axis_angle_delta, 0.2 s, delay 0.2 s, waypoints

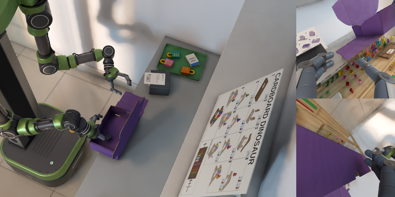R 502 5 815, 19 65 -73, -79 55 28, 94, tips 0 -56 146, 12 55 147, -12 55 147. L 484 280 792, 90 -43 -7, -40 -75 -53, 56, tips 0 37 145, 12 -36 147, -12 -36 147. Base. Camera 998 -696 2471, -18 49 -85, 91 40 4

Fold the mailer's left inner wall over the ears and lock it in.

right position: 0.1 -0.2 -1.2; rotation: -0.08 0.99 -0.12 2.3; gripper: 10.9; thumb: 0.0 -1.5 -0.3; index: 0.0 0.0 0.0; middle: 0.0 0.0 0.0
left position: 2.9 -0.2 -0.6; rotation: -0.53 0.01 0.85 6.1; gripper: 5.6; thumb: 0.0 0.0 0.0; index: 0.0 0.0 0.0; middle: 0.0 0.0 0.0
base: 0.0 0.0 0.0
